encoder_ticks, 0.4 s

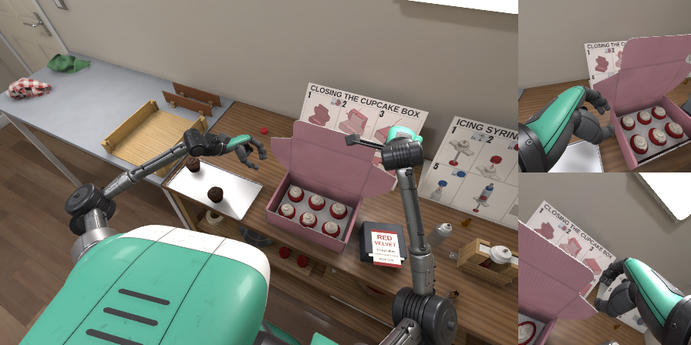R joints 66 29 -30 98 30 -91 30, 620 -185 320, 27 0 -96, 96 0 27, 33, tips 15 23 124, 24 71 125, 6 71 125, -10 40 66, -21 39 60. L joints 50 65 -39 115 75 -52 53, 521 165 221, 5 -61 -79, -100 0 -6, 29, tips 15 -25 124, 24 -69 125, 6 -69 125, -10 -40 66, -21 -39 59. Torso joints 300. Base. Camera 32 -150 913, 51 33 -79, 47 -88 -7
2798,2383,1706,3160,2391,1016,2386,33,15,23,124,24,71,125,6,71,125,-10,40,66,-21,39,60,2614,2792,1600,3357,2900,1460,2651,29,15,-25,124,24,-69,125,6,-69,125,-10,-40,66,-21,-39,59,300,0,0,2048

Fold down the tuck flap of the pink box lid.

2798,2383,1706,3160,2391,1016,2386,34,15,23,124,24,71,125,6,71,125,-10,41,66,-21,40,60,2551,2870,1653,3359,2939,1546,2788,30,15,-25,124,24,-69,125,6,-69,125,-10,-40,66,-21,-39,59,300,0,0,2048
